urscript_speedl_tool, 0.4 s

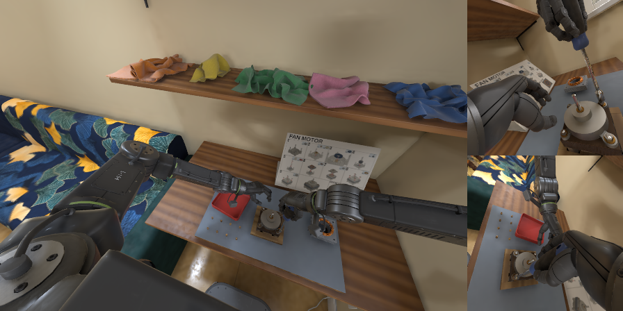R 181 506 224, 1 100 -8, -60 7 80, 21, tips 12 22 104, 21 54 105, 5 56 105, -8 36 47, -18 35 43. L 128 602 324, 48 86 -18, -86 43 -26, 26, tips 12 -20 104, 20 -59 106, 5 -58 105, -8 -34 55, -18 -33 50. Base. Camera 753, 0 71 70, 100 0 0

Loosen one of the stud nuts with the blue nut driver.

speedl(in_tool([-0.003, 0.001, -0.002, -0.06, 0.05, 1.27]), a=5) # right
rq_move(236) # right
set_thumb([0.000, 0.000, 0.000]) # right
set_index([0.000, 0.000, 0.000]) # right
set_middle([0.000, 0.000, 0.000]) # right
set_ring([0.000, 0.000, 0.000]) # right
set_little([0.000, 0.000, 0.000]) # right
speedl(in_tool([0.000, 0.000, 0.000, 0.00, 0.00, 0.00]), a=5) # left
rq_move(173) # left
set_thumb([0.000, 0.000, 0.000]) # left
set_index([0.000, 0.000, 0.000]) # left
set_middle([0.000, 0.000, 0.000]) # left
set_ring([0.000, 0.000, 0.000]) # left
set_little([0.000, 0.000, 0.000]) # left
set_base([0.000, 0.000, 0.000])
